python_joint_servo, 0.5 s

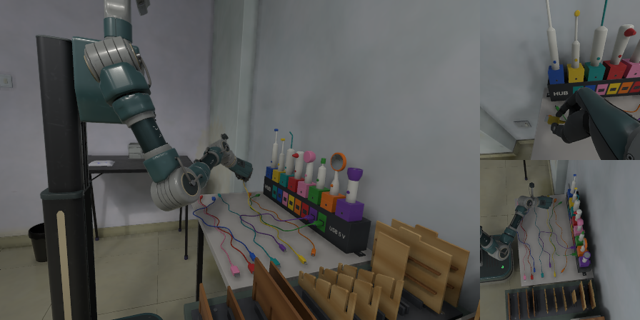R joints 23 14 -53 103 -5 -61 94, 529 123 100, 23 62 -76, 95 -32 2, 4, tips 16 32 125, 15 60 126, 7 44 66, -10 41 59, -21 40 53. Torso joints 772. Base. Camera 153 -820 355, 35 92 -17, 94 -34 6
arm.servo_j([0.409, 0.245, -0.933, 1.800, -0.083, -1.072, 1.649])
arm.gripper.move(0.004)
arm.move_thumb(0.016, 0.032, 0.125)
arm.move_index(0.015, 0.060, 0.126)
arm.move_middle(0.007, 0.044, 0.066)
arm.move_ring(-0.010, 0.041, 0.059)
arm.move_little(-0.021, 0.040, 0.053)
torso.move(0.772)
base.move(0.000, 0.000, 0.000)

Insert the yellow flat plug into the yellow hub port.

arm.servo_j([0.423, 0.121, -0.855, 2.006, -0.305, -1.567, 1.770])
arm.gripper.move(0.000)
arm.move_thumb(0.017, 0.045, 0.121)
arm.move_index(0.018, 0.047, 0.122)
arm.move_middle(0.007, 0.045, 0.063)
arm.move_ring(-0.010, 0.042, 0.056)
arm.move_little(-0.022, 0.042, 0.051)
